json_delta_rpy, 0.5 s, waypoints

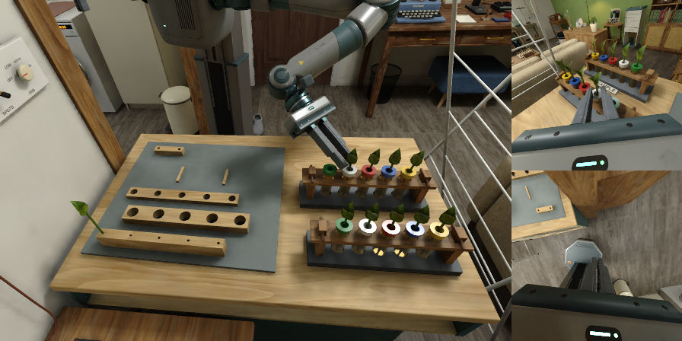R 373 -141 1260, 0 0 -100, 0 -100 0, 4. L 464 707 1006, 37 80 -47, 91 -42 0, 20. Base. Camera 998 744 1485, -62 -33 -71, -43 90 -5

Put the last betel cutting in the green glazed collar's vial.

{"right": {"position": {"x": -0.5, "y": -0.1, "z": -0.1}, "rotation": {"roll": 0.2, "pitch": -0.1, "yaw": 0.1}, "grip": 0.05}, "left": {"position": {"x": 7.2, "y": -85.1, "z": 10.0}, "rotation": {"roll": -0.3, "pitch": -0.1, "yaw": -0.8}}, "base": {"forward": 0.0, "left": -0.1, "turn_left": 0.0}}
